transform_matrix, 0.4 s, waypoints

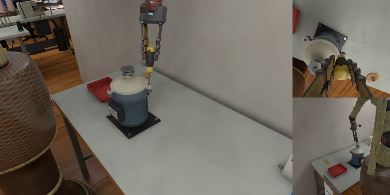R 610 -111 314, -18 -17 -97, 68 -73 0, 31. Base. Camera 278 -806 623, 33 76 -55, 90 -43 -5
matrix: 0.706 0.684 -0.185 0.610 0.663 -0.730 -0.169 -0.111 -0.250 -0.003 -0.968 0.314; gripper: 0.031
base: 0.000 0.000 0.000

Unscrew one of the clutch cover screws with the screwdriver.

matrix: 0.864 0.490 -0.119 0.610 0.485 -0.872 -0.067 -0.078 -0.137 0.000 -0.991 0.378; gripper: 0.000
